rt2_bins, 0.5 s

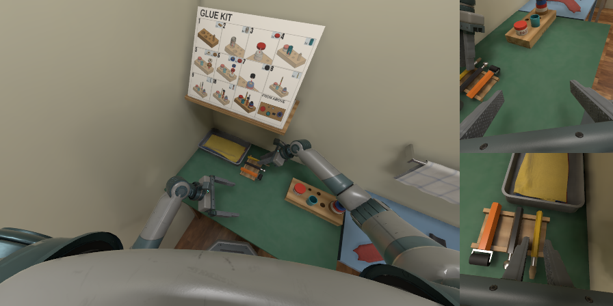R 635 -125 37, 22 53 -82, 92 -39 0, 28. L 364 14 119, 15 -75 -65, -98 -19 0, 127. Base. Head 6 54. Camera 126 6 800, 58 6 -81, 10 -100 0

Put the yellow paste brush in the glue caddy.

0 131 135 118 128 128 128 200 128 128 128 128 128 128 2 128 128 128 128 128
